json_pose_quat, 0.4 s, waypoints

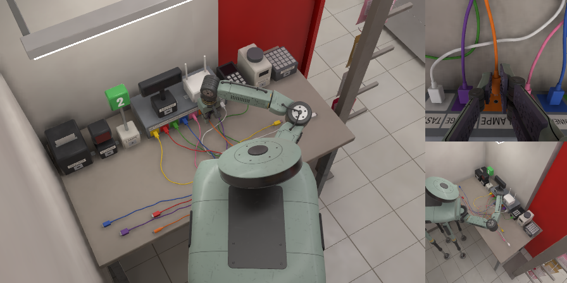R 653 173 45, 10 6 -99, -52 86 0, 11. Base. Camera -577 99 1771, 54 2 -84, 3 -100 -1
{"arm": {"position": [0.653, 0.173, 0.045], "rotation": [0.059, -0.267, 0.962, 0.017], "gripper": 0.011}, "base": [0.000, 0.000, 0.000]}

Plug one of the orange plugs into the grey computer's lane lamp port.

{"arm": {"position": [0.670, 0.183, 0.047], "rotation": [0.059, -0.266, 0.962, 0.017], "gripper": 0.000}}
